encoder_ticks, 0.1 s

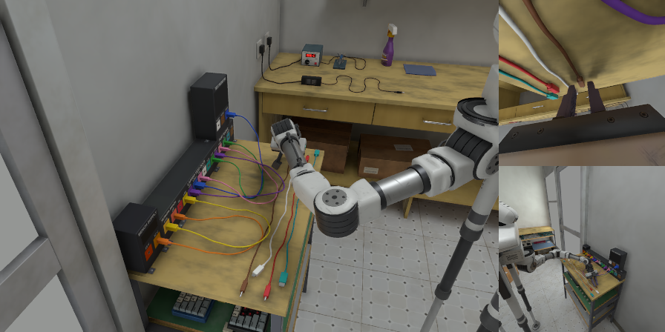R joints -41 77 91 106 -98 -56 32, 712 -257 25, -1 -67 -74, 100 -1 0, 22. Torso joints 582. Base. Camera 525 847 721, 25 -79 -56, -96 -29 -2
1583,2924,3080,3251,931,1415,2414,22,582,0,0,2048

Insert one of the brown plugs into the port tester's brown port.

1582,2914,3089,3248,941,1420,2419,22,582,0,0,2048
